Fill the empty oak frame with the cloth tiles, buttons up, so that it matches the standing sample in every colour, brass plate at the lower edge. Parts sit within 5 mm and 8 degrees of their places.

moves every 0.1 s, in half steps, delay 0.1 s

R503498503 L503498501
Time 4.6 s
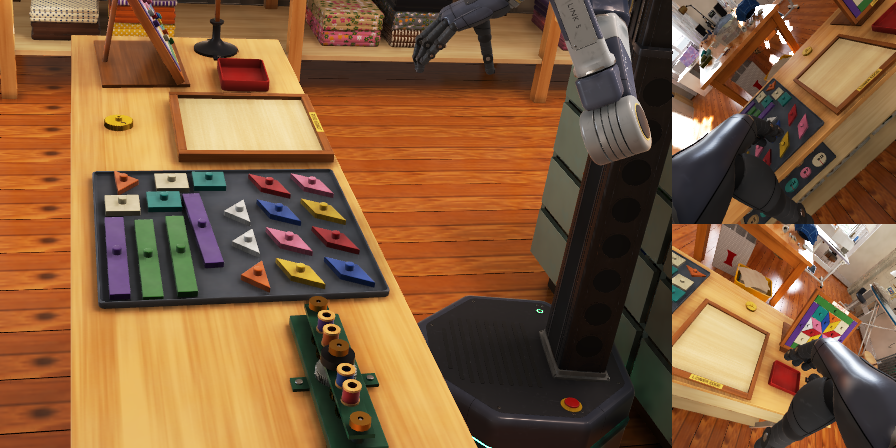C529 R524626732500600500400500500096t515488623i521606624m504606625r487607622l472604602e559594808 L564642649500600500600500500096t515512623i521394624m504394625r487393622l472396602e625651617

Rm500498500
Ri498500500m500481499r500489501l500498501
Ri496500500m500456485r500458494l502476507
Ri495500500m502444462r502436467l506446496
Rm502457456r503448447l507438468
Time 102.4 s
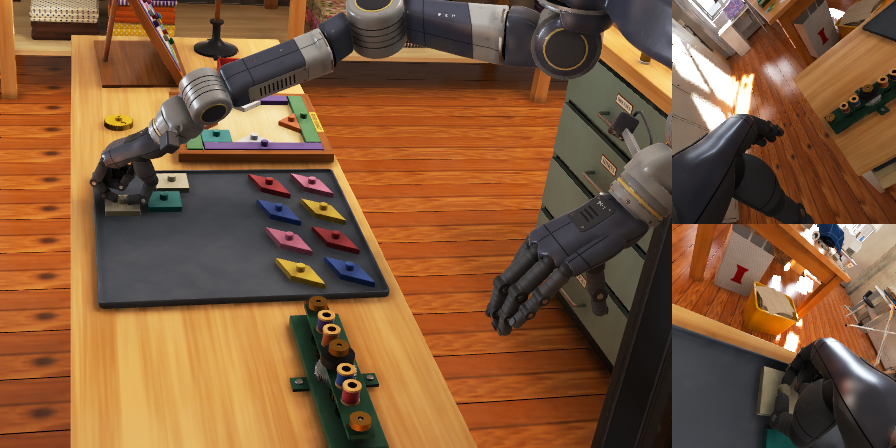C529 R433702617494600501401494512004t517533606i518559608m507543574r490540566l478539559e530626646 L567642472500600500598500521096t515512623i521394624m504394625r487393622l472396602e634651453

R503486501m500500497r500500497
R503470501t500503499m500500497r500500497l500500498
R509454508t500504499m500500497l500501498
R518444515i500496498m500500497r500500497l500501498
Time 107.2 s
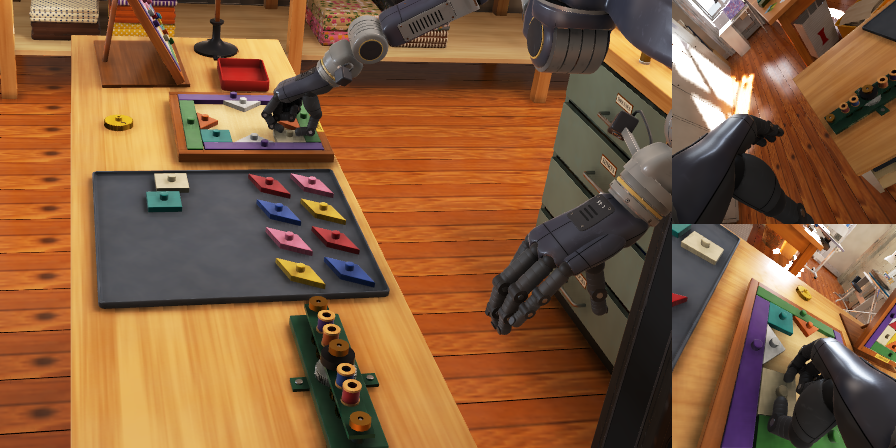C529 R499698691494600501401494513010t518529607i518564608m507544568r490542560l478541554e594608696 L567642472500600500598500521096t515512623i521394624m504394625r487393622l472396602e634651453

R480450477500510500500m500500504
R458460453500514500500r500500502l500500502
R439478433500518500500l500500502
R429492424500520500500m499500501
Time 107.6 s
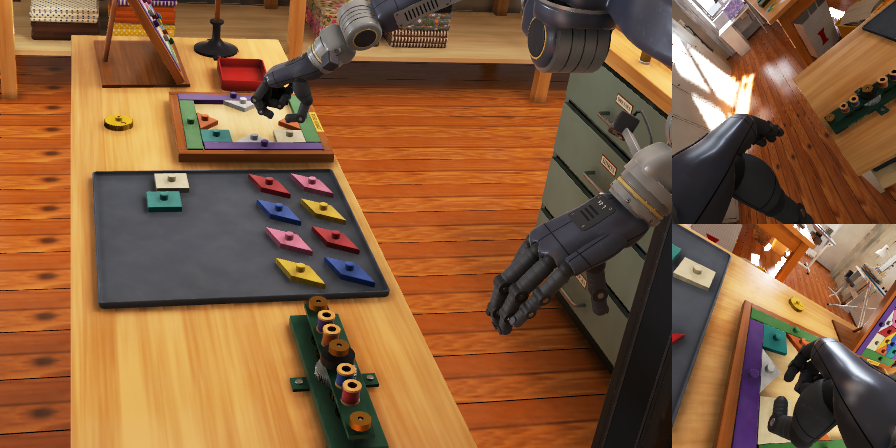C529 R492690684494600501402494521010t518529607i517565608m507544573r490542564l479539558e589602694 L567642472500600500598500521096t515512623i521394624m504394625r487393622l472396602e634651453

R427496423500520500500r500499501e414528481
R427498423501520502500e407524471
R429498422501520502500r500499501e406520461
R429498422500518500500r500499501e404518451
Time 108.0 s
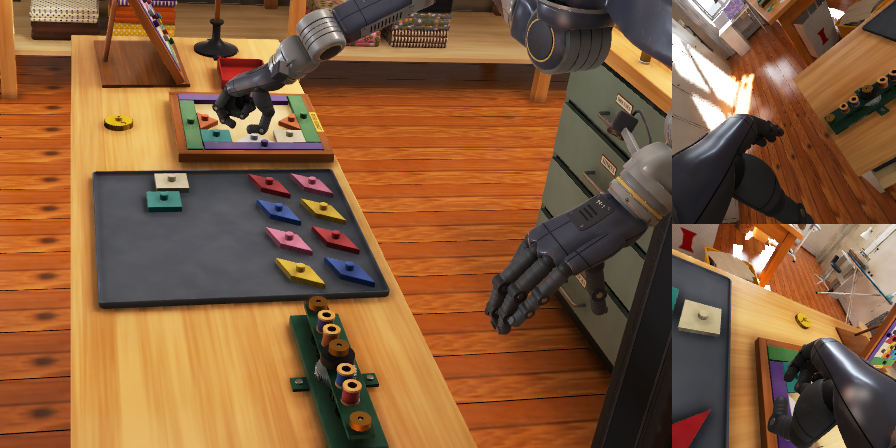C529 R476689667494600502407494535010t518529607i517565608m506544574r490541565l479539559e571607690 L567642472500600500598500521096t515512623i521394624m504394625r487393622l472396602e634651453

R428498420500518500500e406518442
R429500422500518500500e410522434
R433502427501520502500e419524429
R442512437501520502500e429528428
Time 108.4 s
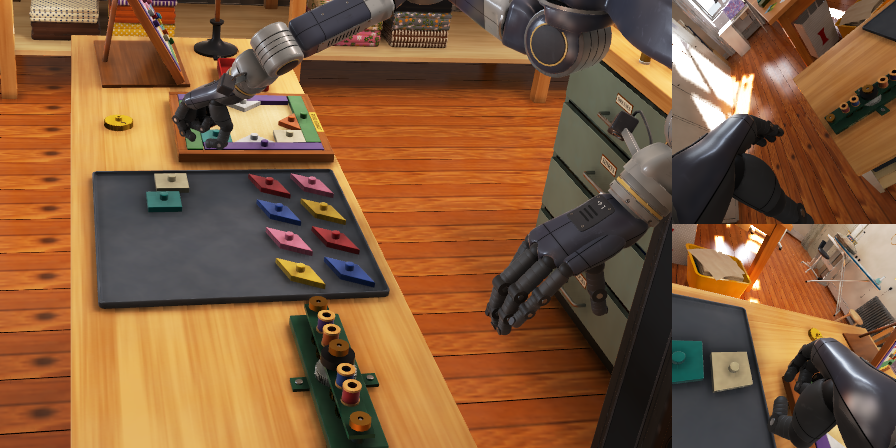C529 R459689650495600503413495548010t518529607i517565608m506544574r490540566l479539559e551611678 L567642472500600500598500521096t515512623i521394624m504394625r487393622l472396602e634651453

R455522451501518502500e443526434
R476530470500514500500
R492530488500510500500
R499518498
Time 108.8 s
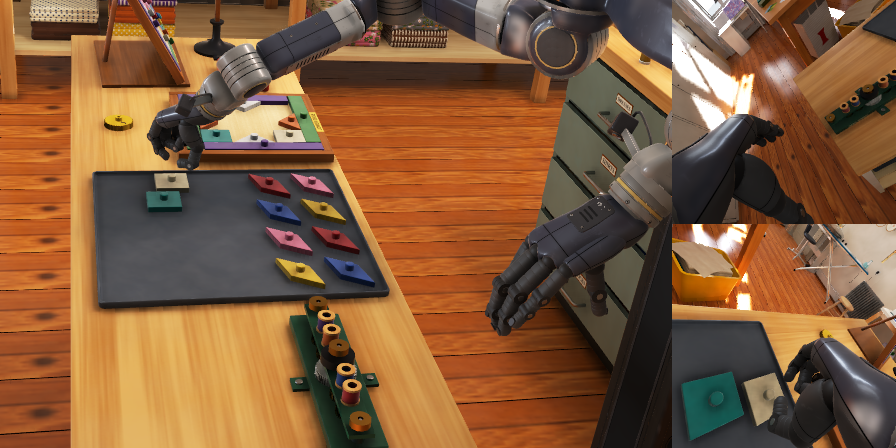C529 R451695640496600503419495559010t518529607i517565608m506544574r490540566l479539559e538617664 L567642472500600500598500521096t515512623i521394624m504394625r487393622l472396602e634651453

R501506502501502502500
hold
hold
R502510499
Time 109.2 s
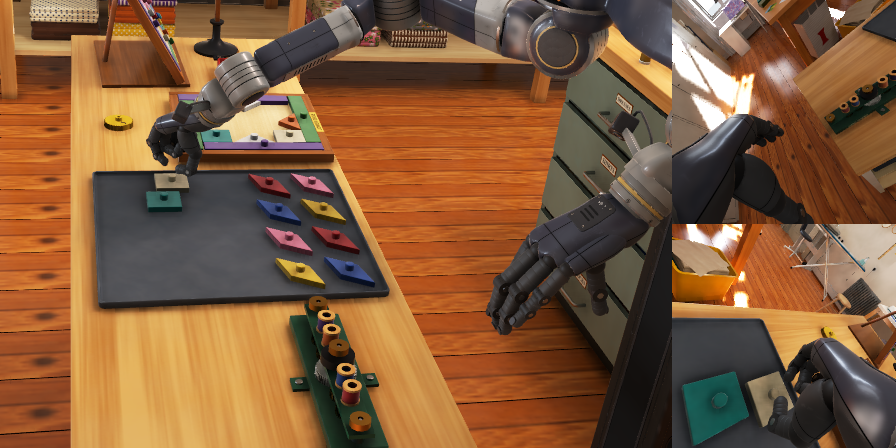C529 R451697640495600504420494560010t518529607i517565608m506544574r490540566l479539559e537619663 L567642472500600500598500521096t515512623i521394624m504394625r487393622l472396602e634651453

R502524499
R502526499
R502518499
R500508500
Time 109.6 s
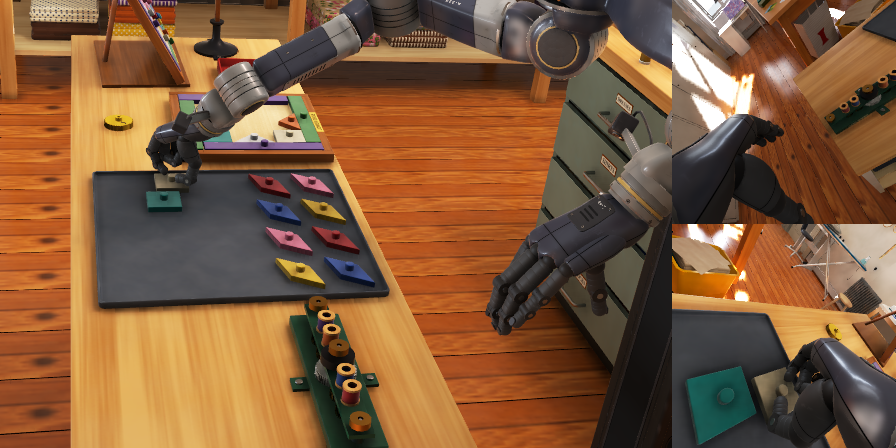C529 R451701640495600504420494560010t518529607i517565608m506544574r490540566l479539559e537622662 L567642472500600500598500521096t515512623i521394624m504394625r487393622l472396602e634651453

hold
hold
Rt500504500i500496500
R503500501t500505500i501495500
Ri501495500
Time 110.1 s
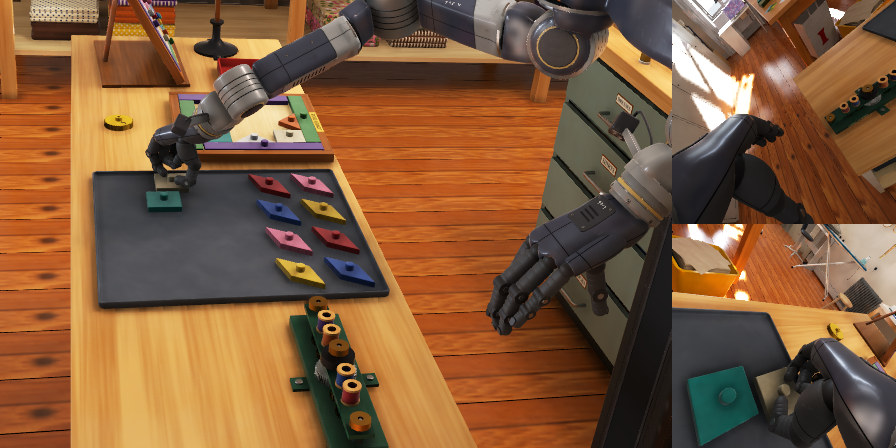C529 R450702640495600504420494560009t517530606i518565608m506544574r490540566l479539559e537622661 L567642472500600500598500521096t515512623i521394624m504394625r487393622l472396602e634651453

Ri501495500
Ri500495500
Rt500497499i500499499
Rt500500499i500498498m500500498r500501498l500500499
Rm500500497r500500497l500500497
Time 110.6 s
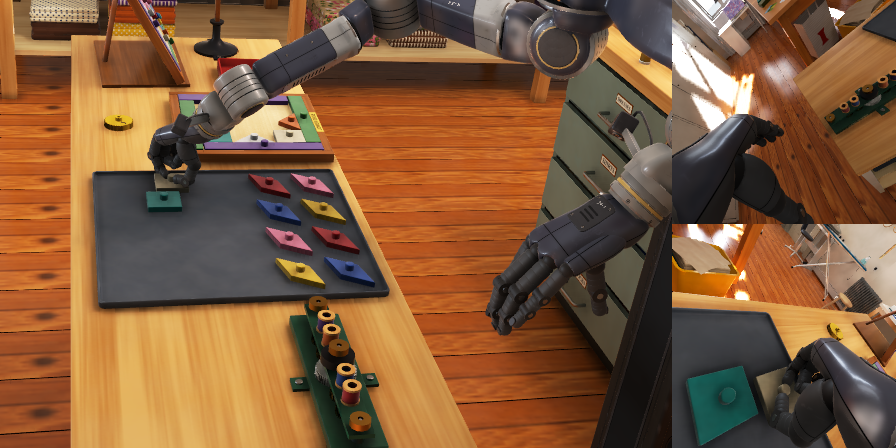C529 R451702640495600504420494560004t517532606i518559608m506544574r490540566l479539559e537622662 L567642472500600500598500521096t515512623i521394624m504394625r487393622l472396602e634651453

Rt500503499i500496499
R503486501m500500497r500500497
R503470501i501496499m500500497r500500497l501501498
R503452510t501503499m500500497l501501498e502470508
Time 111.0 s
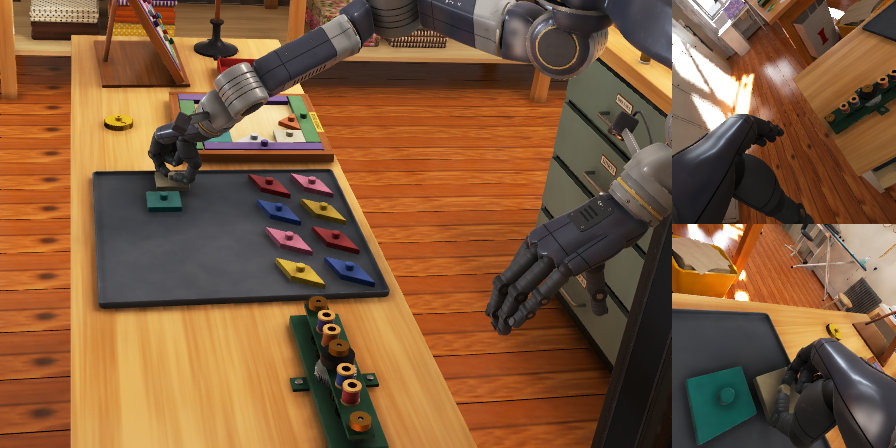C529 R451700640495600504420494560002t517533606i518558608m506544570r490540562l479539557e537622662 L567642472500600500598500521096t515512623i521394624m504394625r487393622l472396602e634651453

R503442524i501496498m500500497r500501497l501501498e514462517
R508454556t500503499m500500497l500500498e526472534
R513472586e535488545
R514488603e535494543
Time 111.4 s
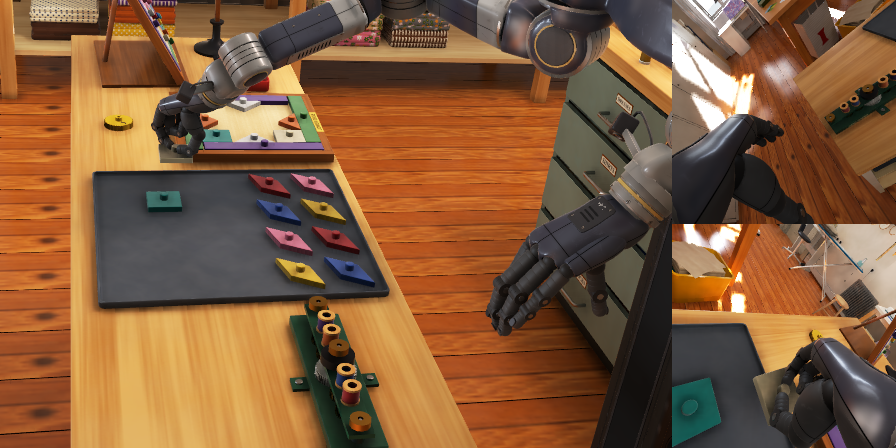C529 R452690649495600504420493560002t518534606i519558608m506544566r491541559l479540554e540615667 L567642472500600500598500521096t515512623i521394624m504394625r487393622l472396602e634651453

R513498607r499501499l500501499e539502542
R513498607500502500500e537504537
R514498605e533506531
R513498607e532506528
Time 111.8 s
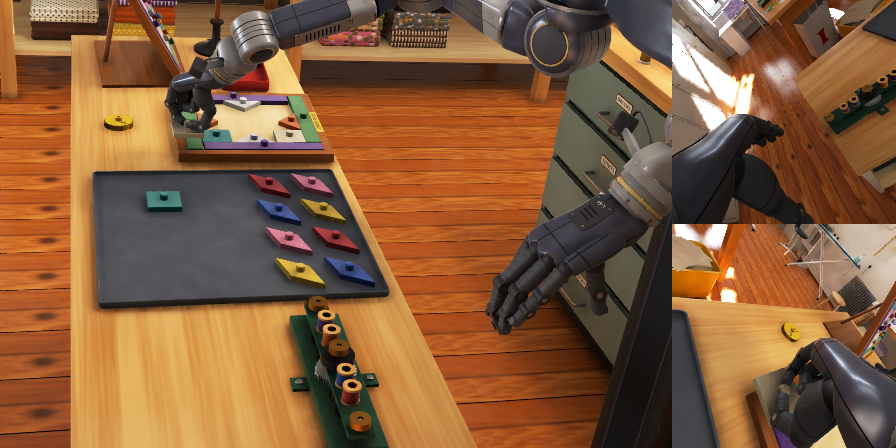C529 R454690672495600504421494561002t517534606i519558608m506544566r490542558l478541553e549615676 L567642472500600500598500521096t515512623i521394624m504394625r487393622l472396602e634651453

R513498607
R514498605
R514500605
R514500603500502500500e513516508
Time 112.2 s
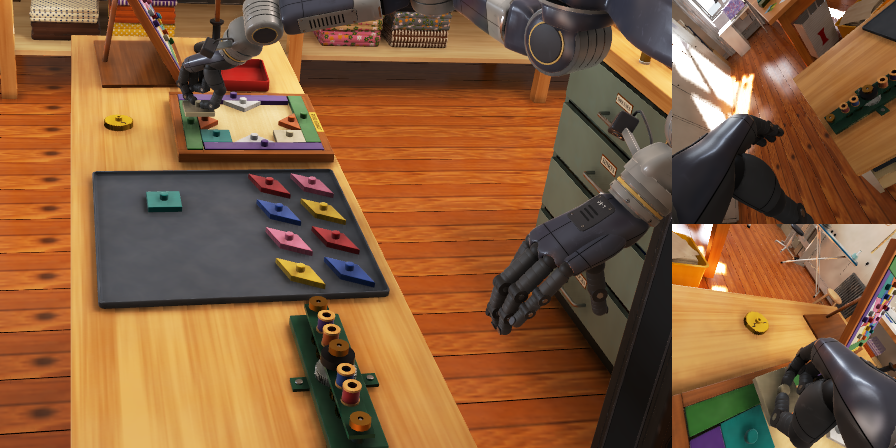C529 R457689698495600503421494561002t517534606i519558608m506544566r490542558l478541553e557619683 L567642472500600500598500521096t515512623i521394624m504394625r487393622l472396602e634651453

R514500596
R512504582
R511514566
R506522540
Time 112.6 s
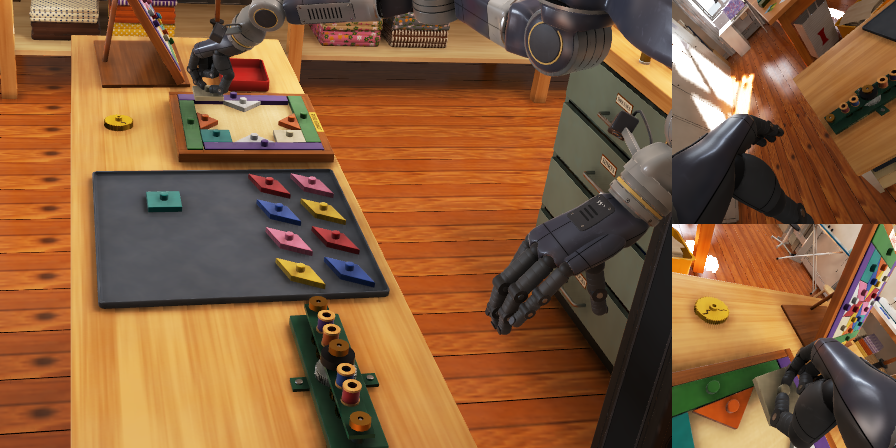C529 R459691715496600503421495562002t517534606i519558608m506544566r490542558l478541553e558622683 L567642472500600500598500521096t515512623i521394624m504394625r487393622l472396602e634651453

R503524516
R501514504
hold
hold
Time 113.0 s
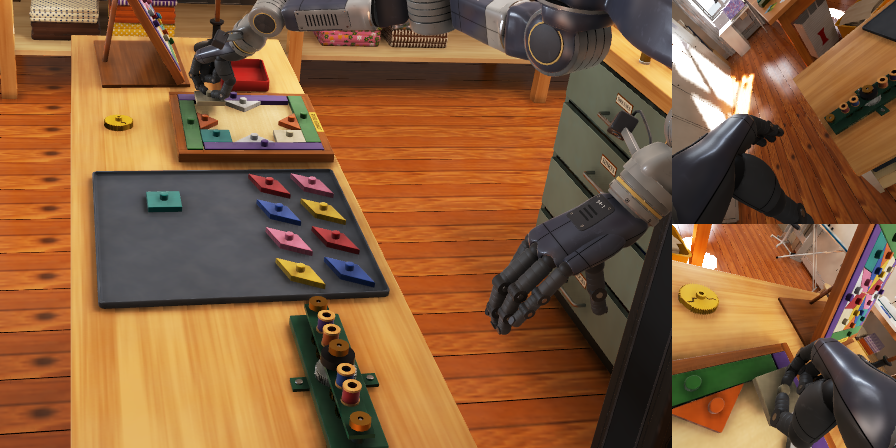C529 R459695719496600503421495561002t517534606i519558608m506544566r490542558l478541553e557627682 L567642472500600500598500521096t515512623i521394624m504394625r487393622l472396602e634651453

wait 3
R501498497
hold
R501496497
hold
hold
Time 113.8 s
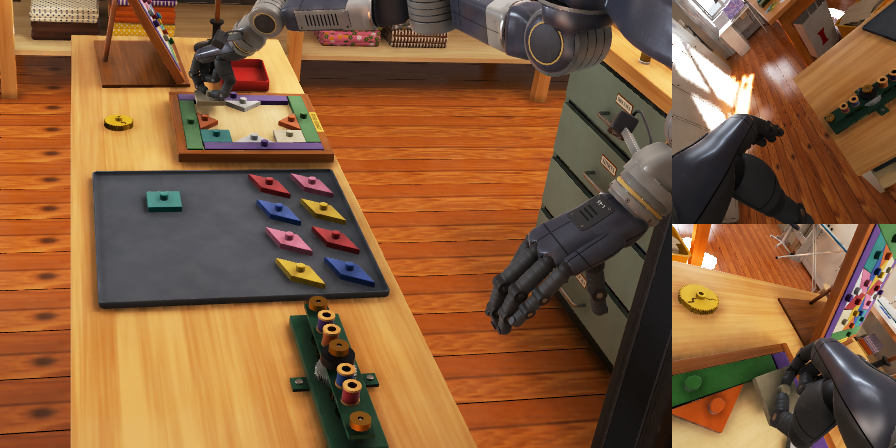C529 R459695719496600504421494561002t517534606i519558608m506544566r490542558l478541553e557627682 L567642472500600500598500521096t515512623i521394624m504394625r487393622l472396602e634651453

R507506496501504502500
R510512493499506503500
R507514496
R504512499500502500500
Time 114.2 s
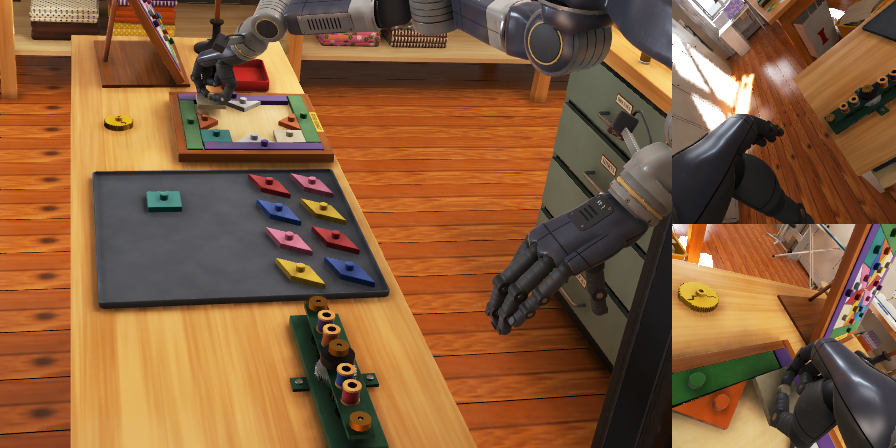C529 R460697718495600503423494564002t517534606i519558608m506544566r490542558l478541553e558627683 L567642472500600500598500521096t515512623i521394624m504394625r487393622l472396602e634651453

R501512497
R501510497
R500506500
R497502503
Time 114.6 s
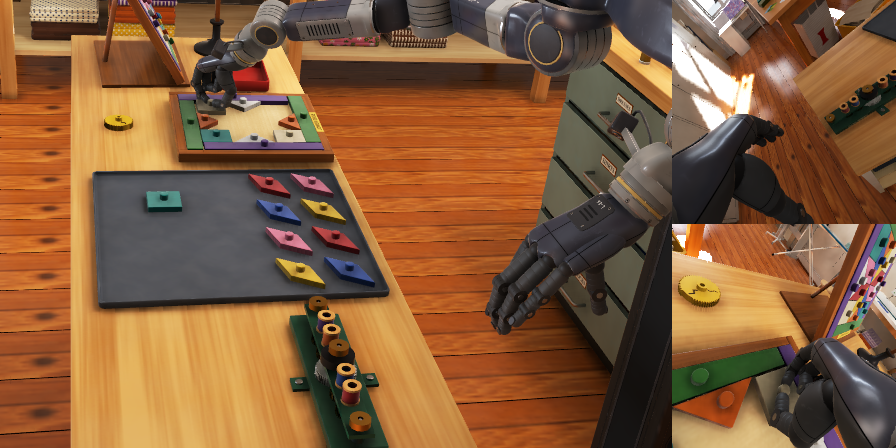C529 R460700718495600503423494564002t517534606i519558608m506544566r490542558l478541553e557628682 L567642472500600500598500521096t515512623i521394624m504394625r487393622l472396602e634651453

R497502503
R499500503i500497499
Rt500501500i500499500
Rt500499500i500501500
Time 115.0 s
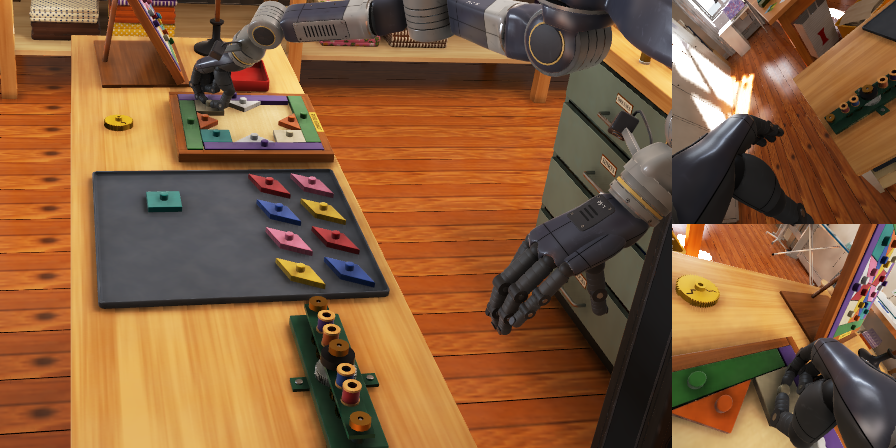C529 R459700719495600503423494564002t517534606i518558608m506544566r490542558l478541553e556630681 L567642472500600500598500521096t515512623i521394624m504394625r487393622l472396602e634651453

Rt500497500i500502500
Ri500503500
hold
R502498499t500496501i500504500
R502486499
R501472497t500496500
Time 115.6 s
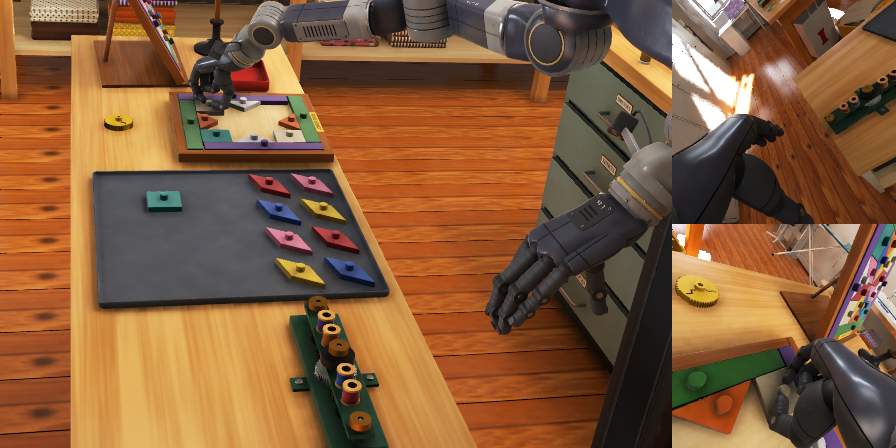C529 R459700719495600503423494564007t517530606i518562608m506544566r490542558l478541553e556630681 L567642472500600500598500521096t515512623i521394624m504394625r487393622l472396602e634651453

R501456485t500500499i499502500m500500503r500500502l500500502e507464510
R500448466m500500505r500498503l500500503
R496458436500502500500t500502500m500500506r500497504l500498505
R493478406m500500505r500498504
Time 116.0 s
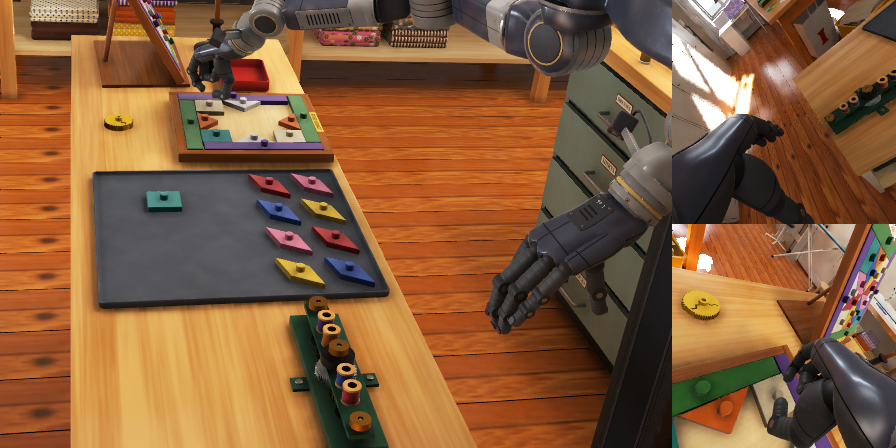C529 R459692716495600504424494564011t517528606i518565608m506544568r490541560l478541554e557623683 L567642472500600500598500521096t515512623i521394624m504394625r487393622l472396602e634651453

R491490392m500500502r500500502l501499503e485470492
R491496392500502500500m500500502r500500502e474476483
R490498390r500500502l501500501e470484478
R490498390m500500502r500500502l500500501e466486473
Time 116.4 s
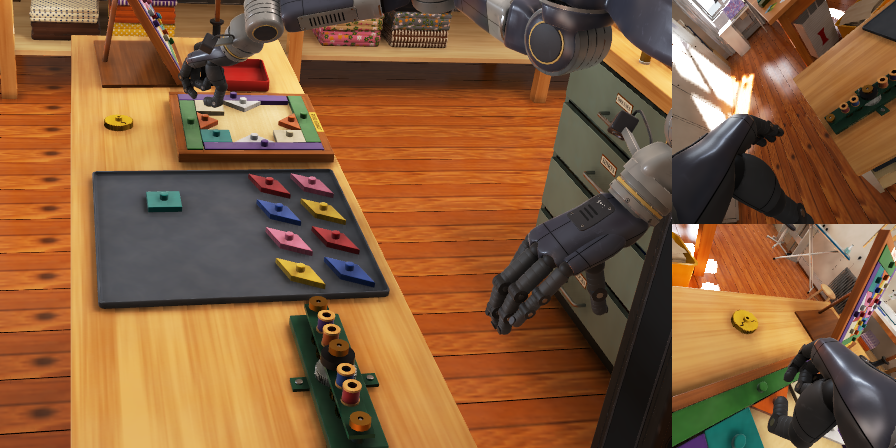C529 R457689694495600504424493565010t517529606i517565608m506543573r490540564l479539558e555616682 L567642472500600500598500521096t515512623i521394624m504394625r487393622l472396602e634651453

R490498390499502498500
R491498392r500501501
R490498390500502500500e460500460
R491500392e456498453
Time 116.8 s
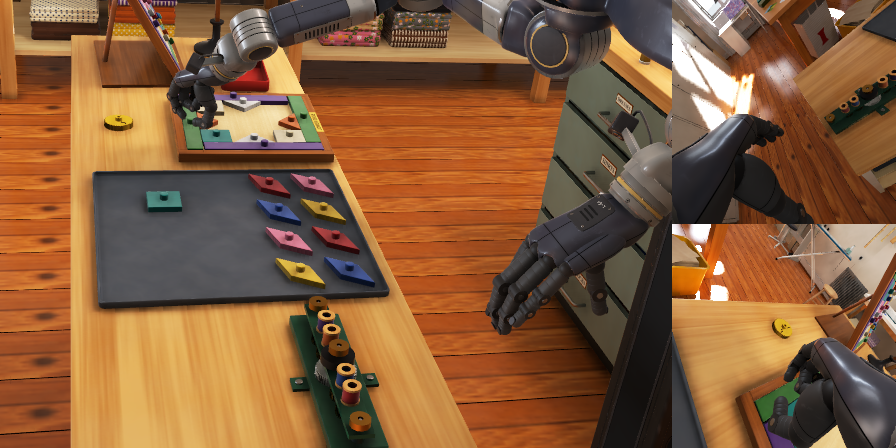C529 R454689669495600504425494566010t517529606i517565608m506543574r490540565l478539559e548614675 L567642472500600500598500521096t515512623i521394624m504394625r487393622l472396602e634651452

R491500392e456500449
R493500391499502498500e456502443
R491498392e457508438
R490500396500502500500e460510435
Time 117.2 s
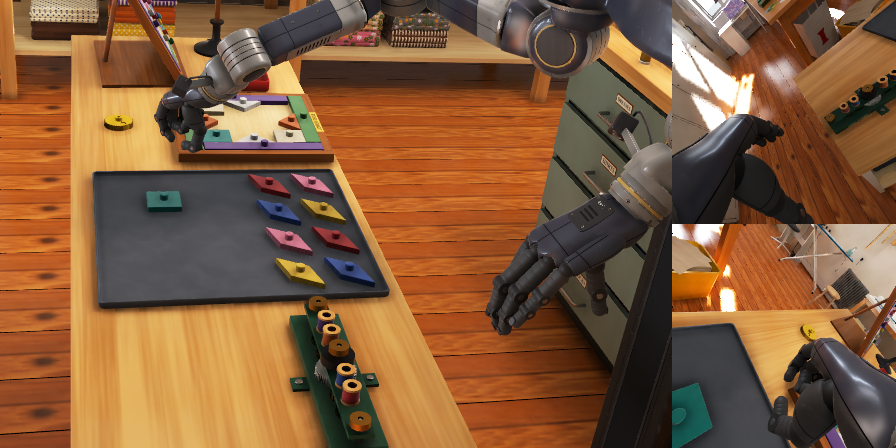C529 R452689645495600504426494567010t517529606i517565608m506543574r490540566l478539559e539614664 L567642472500600500598500521096t515512623i521394624m504394625r487393622l472396602e634651453

R493514412e465514438
R495524430e472520446
R498530461500502500500e484524463
R501532485e491522480
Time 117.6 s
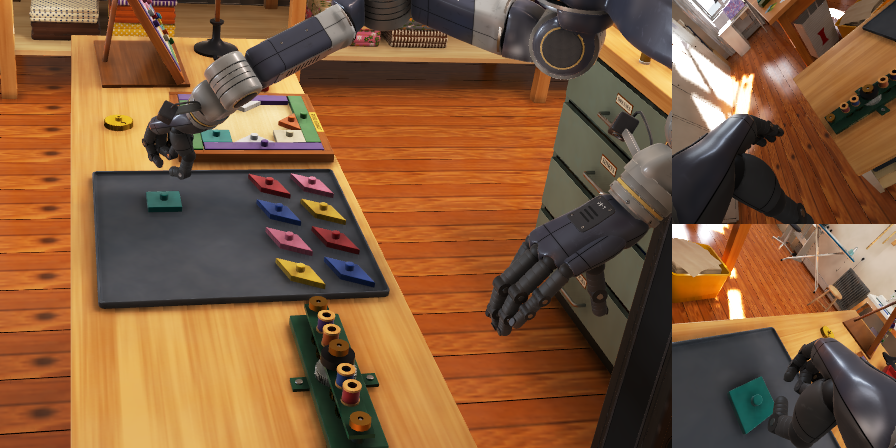C529 R450692625496600504427494568010t517529606i517565608m506543574r490540566l478539559e531617651 L567642472500600500598500521096t515512623i521394624m504394625r487393622l472396602e634651453

R501520497
hold
hold
hold
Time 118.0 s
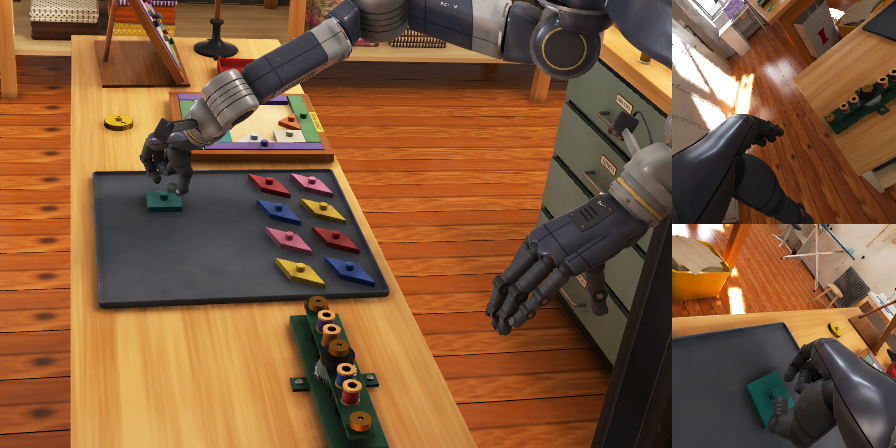C529 R450696623496600504427494568010t517529606i517565608m506543574r490540566l478539559e530620649 L567642472500600500598500521096t515512623i521394624m504394625r487393622l472396602e634651453

R502512499
R502526499
R503526501
R501518502
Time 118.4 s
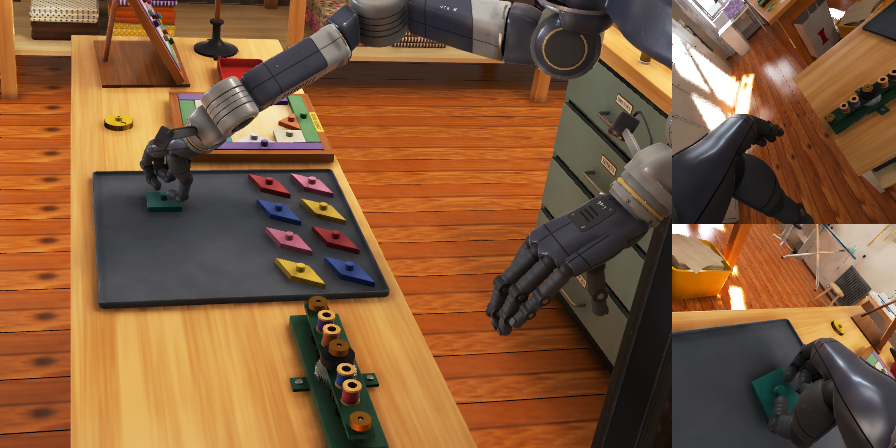C529 R450700623496600504427494568010t517529606i517565608m506543574r490540566l478539559e530621648 L567642472500600500598500521096t515512623i521394624m504394625r487393622l472396602e634651453

hold
R503502501
R503500501t500504500i500495499
Rt500505500
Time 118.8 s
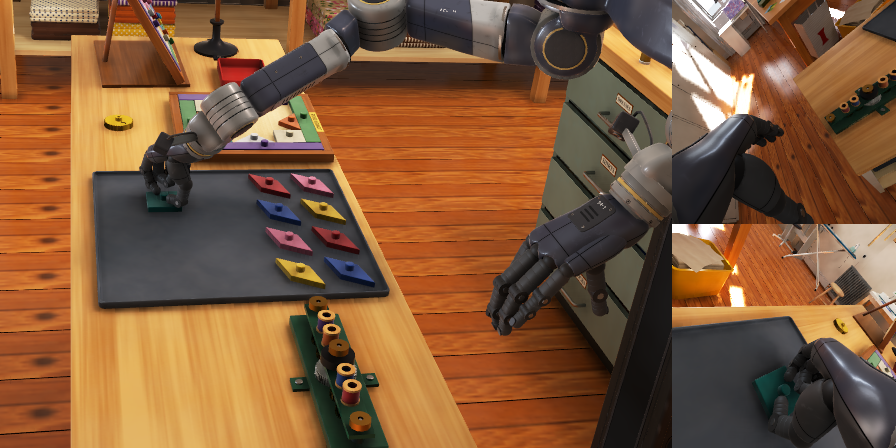C529 R450702623496600504427494568009t517530606i517565608m506543574r490540566l478539559e530623648 L567642472500600500598500521096t515512623i521394624m504394625r487393622l472396602e634651453

Ri501495500
Ri500495500
Ri500495500
Rt500497500i500499499
Rt500500499i500498498m500500498r500500499l501500499
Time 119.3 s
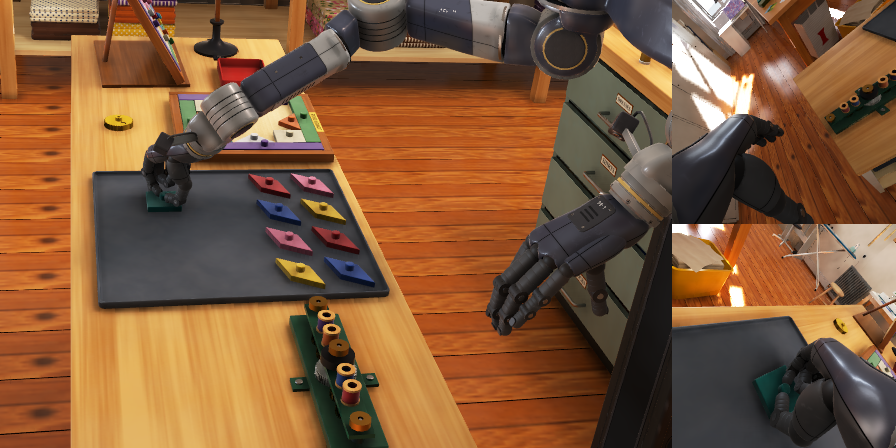C529 R450702623496600504427494568003t517533606i518559608m506543574r490540566l478539559e530623648 L567642472500600500598500521096t515512623i521394624m504394625r487393622l472396602e634651453

Rm500500497r500500497l501500497
R503498501t501503499i501497499m500500497
R503486501m500500497r500500497
R501470502m500500497r500500497l500500498
R505454509t500503499i500497499m500500497l500500498e504472513
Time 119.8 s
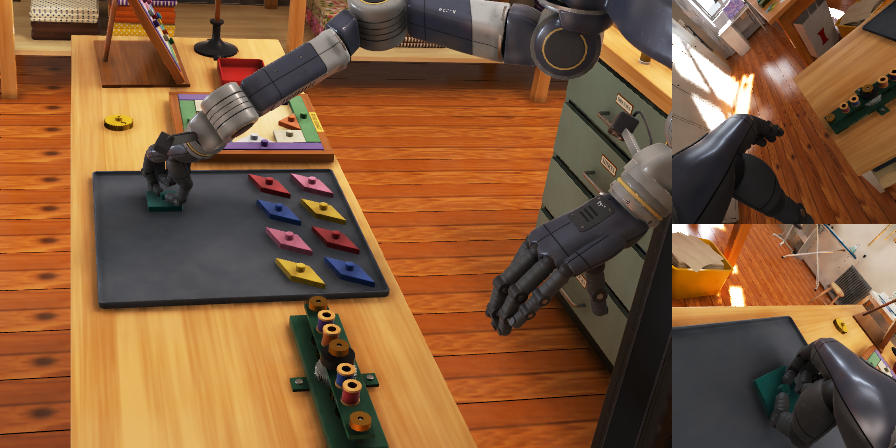C529 R450701623496600504427494568002t518533606i519558607m506543571r490540563l479539557e530623648 L567642472500600500598500521096t515512623i521394624m504394625r487393622l472396602e634651453

R511444520t500502499m500500497r500501498l500500498e508464525
R522452550i500498499m500501498l500501499e524464549
R535470577e536472568
R541488594e545480574
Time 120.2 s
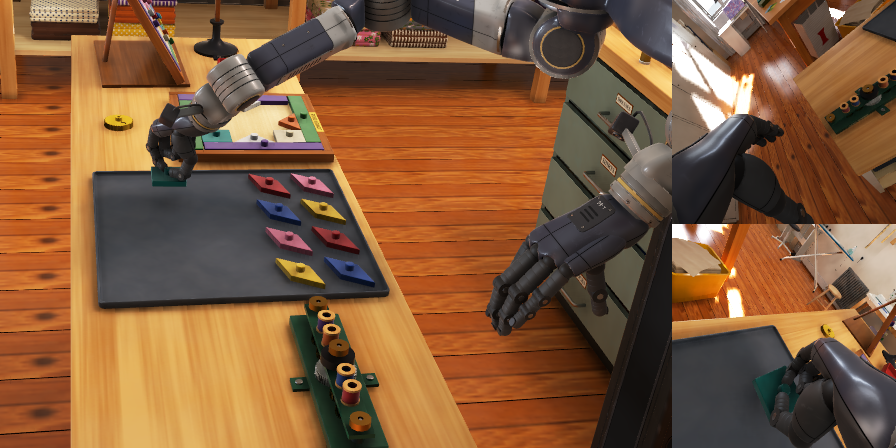C529 R452691628495600504427494568002t518534606i518558608m506544567r490540560l479540555e533615655 L567642472500600500598500521096t515512623i521394624m504394625r487393622l472396602e634651453

R541496596e547486569
R543500595e552486565
R543500595e555486560
R543498595e558490557
